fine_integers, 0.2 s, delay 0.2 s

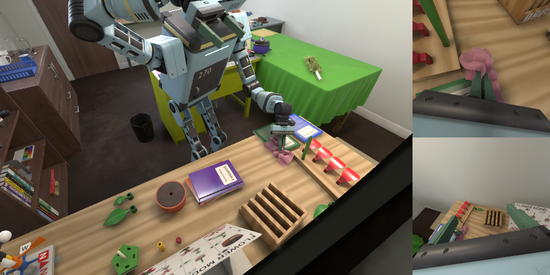R 457 -283 627, 86 12 -50, 17 -98 6, 110. L 591 26 35, 43 -49 -76, -75 -66 0, 3. Base. Camera 819 -727 796, -53 49 -69, 71 71 -4
45729,-28305,62718,-26759,-2762,-15587,11000,59063,2555,3495,24598,-11120,9178,350,0,0,0

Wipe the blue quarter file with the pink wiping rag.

45795,-28122,62751,-26769,-2777,-15588,11000,62117,12245,3268,25214,-10188,9366,0,1,7,1
